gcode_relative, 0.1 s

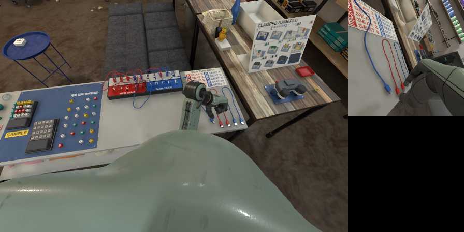R 497 -123 93, -25 -30 -92, 77 -64 -1, 11, tips 19 35 148, 21 77 150, 8 52 89, -13 48 79. Base. Camera 93 14 758, 45 11 -88, 23 -97 0

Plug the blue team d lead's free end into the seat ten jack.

G91 G1 X-2.4 Y-8.6 Z-0.2 A0.1 B0.0 C-1.2 S11.2
M100 (base) 0.0 0.0 1.0
